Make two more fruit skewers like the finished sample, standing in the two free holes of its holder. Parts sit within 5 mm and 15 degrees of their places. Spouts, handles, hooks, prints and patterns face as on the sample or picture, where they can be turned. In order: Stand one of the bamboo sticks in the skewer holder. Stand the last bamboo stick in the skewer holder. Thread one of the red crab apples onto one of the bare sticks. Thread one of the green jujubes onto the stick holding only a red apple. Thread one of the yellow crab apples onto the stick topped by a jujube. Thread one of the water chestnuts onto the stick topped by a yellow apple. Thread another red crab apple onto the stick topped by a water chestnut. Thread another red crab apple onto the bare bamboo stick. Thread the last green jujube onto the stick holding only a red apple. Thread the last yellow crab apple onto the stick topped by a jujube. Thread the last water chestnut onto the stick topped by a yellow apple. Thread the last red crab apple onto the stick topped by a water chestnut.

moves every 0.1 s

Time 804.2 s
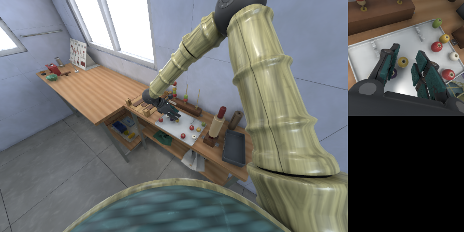C546 R503641391562577516526499403036e541506350 E494546

hold
hold
hold
R502503500
R504507500
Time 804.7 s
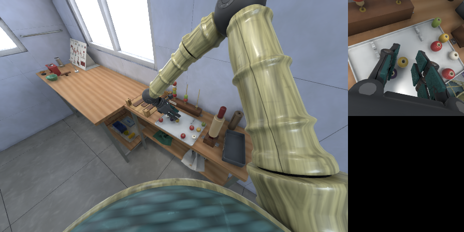C546 R503641391562577515525499403036e541507351 E494546

R507513501
R509519502
R508521502
R506517502
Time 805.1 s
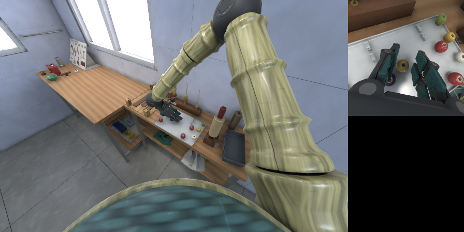C546 R507648391562577515525499403036e542511353 E494546

R504510501
R503505500
R501502500
hold
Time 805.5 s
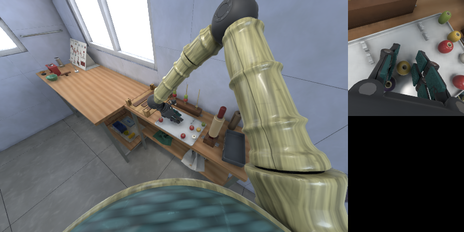C546 R508651392562577515525499403036e542513354 E494546

R500500499500499500488
hold
hold
hold
R499499500
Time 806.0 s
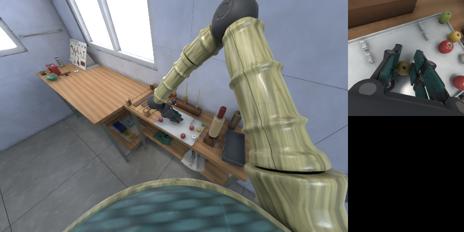C546 R508651392562577516526499403028e542513354 E494546

R499493500
R500485501
R501473502
R502462506
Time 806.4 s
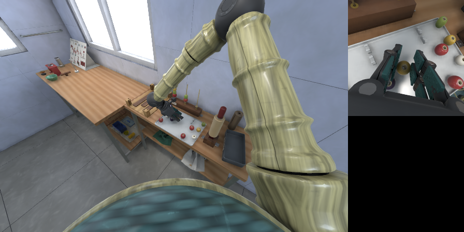C546 R508645392562577516526499403028e544509352 E494546

R504456514500497500500
R508455522500494500500
R510456526500489500500
R510456528500484500500
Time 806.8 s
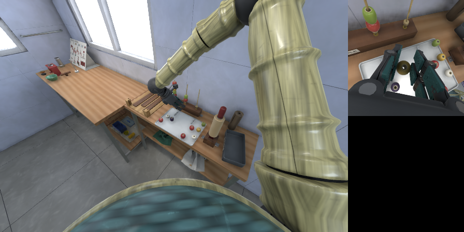C546 R511626401560577522535499406028e553498346 E494546

R509456527501482499500e522476481
R509456527501482499500e524478480
R510456528500482500500e528481481
R511457529500482500500
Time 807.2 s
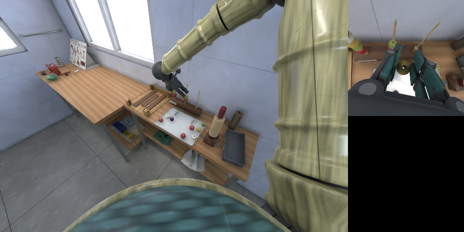C546 R515606413552577537559499419028e565489338 E494546

R514463530501482500500
R516471530501482500500
R516482528500484500500
R515490524500488500500
